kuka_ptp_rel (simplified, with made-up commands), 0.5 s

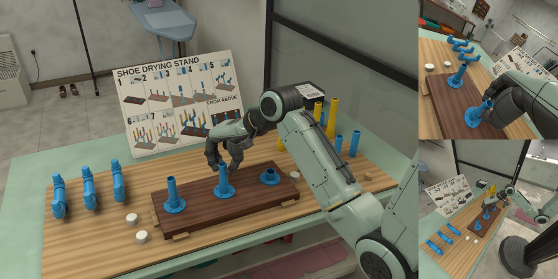R joints -3 1 123 12 -84 -14, 554 89 129, 7 4 -100, 93 35 8, 16, tips 19 38 147, 32 75 150, 7 72 149, -13 52 67. Torso joints 719. Base. Camera -80 436 695, 75 -37 -55, -47 -88 -6

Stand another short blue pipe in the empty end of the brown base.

PTP_REL {A1 9.31, A2 2.67, A3 4.74, A4 4.71, A5 -8.48, A6 -3.84}
GRIP(36.0)
SET_thumb({thumb_x 0.9, thumb_y -8.4, thumb_z 0.8})
SET_index({index_x -1.2, index_y 7.2, index_z -0.3})
SET_middle({middle_x 1.0, middle_y 9.6, middle_z 1.0})
SET_ring({ring_x 0.0, ring_y -2.5, ring_z 11.5})
